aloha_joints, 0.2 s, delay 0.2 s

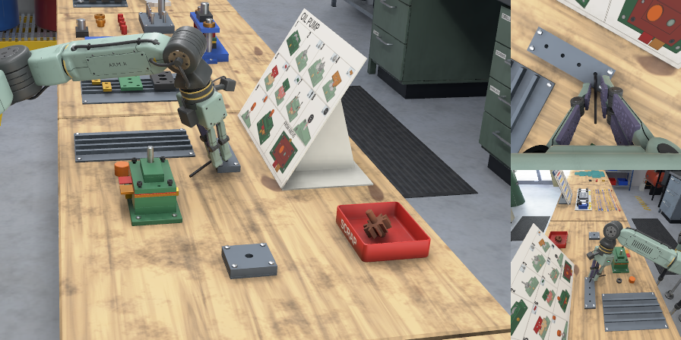R joints -59 99 77 93 -82 -93 123, 815 149 40, 31 17 -93, 40 -91 -3, 16. Torso joints 561. Base. Camera 388 -1304 668, 31 86 -40, 95 -32 4
[-1.036, 1.736, 1.342, 1.631, -1.425, -1.624, 2.144, 0.13, 0.561, 0.000, 0.000, 0.000]

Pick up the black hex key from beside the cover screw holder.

[-1.041, 1.736, 1.343, 1.641, -1.418, -1.620, 2.139, 0.00, 0.561, 0.000, 0.000, 0.000]
